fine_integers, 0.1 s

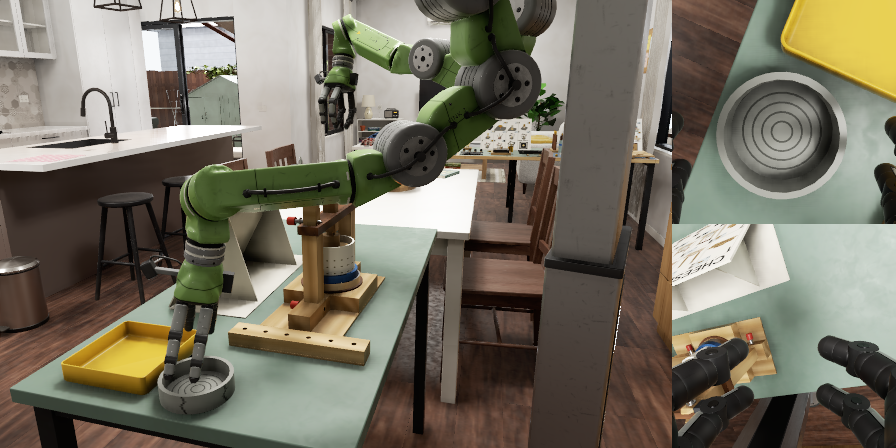R 580 -248 385, 1 26 -97, -3 -97 -26, 45, tips 18 -30 147, 18 30 147, -18 30 147, -18 -30 146. L 398 484 82, 17 13 -98, 61 -80 0, 126, tips 18 74 147, 18 -74 147, -18 -74 147, -18 74 147. Base. Camera -185 966 479, 52 -82 -26, -85 -53 -2
57982,-24822,38547,-28804,450,-74,4468,1848,-3035,14651,1842,3033,14680,-1842,3043,14689,-1842,-2974,14647,39817,48436,8205,-28966,-9768,-3057,12610,1840,7418,14675,1843,-7403,14654,-1842,-7402,14682,-1842,7394,14685,0,0,0

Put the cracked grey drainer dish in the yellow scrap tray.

57953,-24815,38539,-28803,454,-50,4455,1848,-3091,14671,1842,3007,14678,-1842,3045,14696,-1842,-2951,14646,39391,48308,6059,-28966,-9769,-3041,12610,1828,7385,14676,1842,-7434,14664,-1842,-7365,14716,-1842,7389,14690,1,1,0
